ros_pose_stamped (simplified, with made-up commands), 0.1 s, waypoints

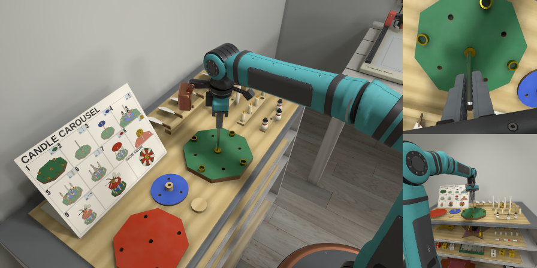R 620 -155 167, -1 0 -100, -42 91 0, 9. Base. Camera 323 521 834, 34 -63 -70, -88 -48 0
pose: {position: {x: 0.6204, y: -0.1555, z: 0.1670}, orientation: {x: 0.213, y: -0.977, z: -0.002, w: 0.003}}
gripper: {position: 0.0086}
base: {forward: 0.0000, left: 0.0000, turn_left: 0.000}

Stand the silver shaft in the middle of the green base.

pose: {position: {x: 0.6203, y: -0.1555, z: 0.1613}, orientation: {x: 0.213, y: -0.977, z: -0.002, w: 0.002}}
gripper: {position: 0.0000}
base: {forward: -0.0007, left: -0.0008, turn_left: 0.000}
